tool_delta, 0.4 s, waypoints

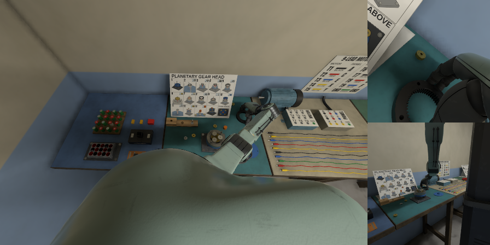R 437 813 535, 0 100 0, 0 0 100, 102, tips 20 -5 150, 31 116 150, 8 117 150, -14 50 69. Base. Camera 1712, 0 86 51, 100 0 0

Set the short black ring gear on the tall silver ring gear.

R513489478499500500485t501538502i499480502m500480499r500502498
